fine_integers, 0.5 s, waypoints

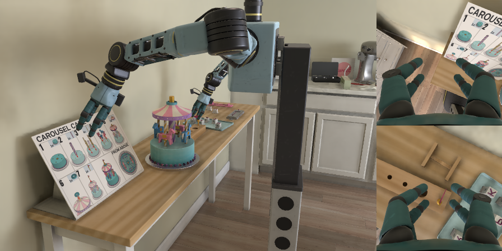R 405 -559 960, 42 15 -90, 33 -94 0, 42, tips 19 -29 131, 19 29 131, -19 29 131, -19 -29 131. L 448 453 1194, 49 13 -87, 25 -97 0, 61, tips 19 39 131, 19 -39 131, -19 -39 131, -19 39 131. Base. Camera -85 1294 1483, 27 -92 -29, -96 -28 0
40549,-55923,96026,-29443,-4945,-6845,4201,1858,-2879,13086,1857,2943,13133,-1857,2891,13108,-1857,-2901,13098,44774,45328,119397,-29481,-3828,-7929,6107,1865,3867,13107,1857,-3859,13108,-1857,-3918,13100,-1857,3890,13144,0,0,0

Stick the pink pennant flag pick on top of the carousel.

40357,-55979,93826,-29472,-4927,-6847,4178,1858,-2884,13083,1857,2947,13127,-1857,2898,13103,-1857,-2911,13092,44741,45317,119456,-29480,-3831,-7935,6127,1865,3848,13106,1857,-3845,13122,-1857,-3976,13132,-1857,3857,13143,-15,-4,8
